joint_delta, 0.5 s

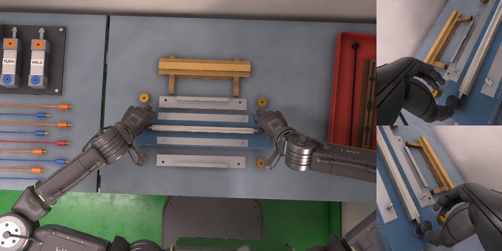R joints 115 50 -115 135 63 -55 66, 427 -97 91, 0 0 -100, 87 49 0, 34, tips 12 16 105, 20 63 105, 5 63 105, -8 34 55, -18 33 49. L joints 114 81 -113 133 77 -54 27, 427 242 91, -1 0 -100, -87 49 0, 35, tips 12 -16 104, 20 -63 105, 5 -63 105, -8 -34 55, -18 -33 48. Torso joints 600. Base. Camera 300 108 1240, 11 1 -99, 3 -100 0

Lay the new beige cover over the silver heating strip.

R443337517268521517517501t500499500i500500500m500500500r500500500l501499500 L460280487323442549656501t500500500i500500500m500500500r500500499l500500502 B500500500
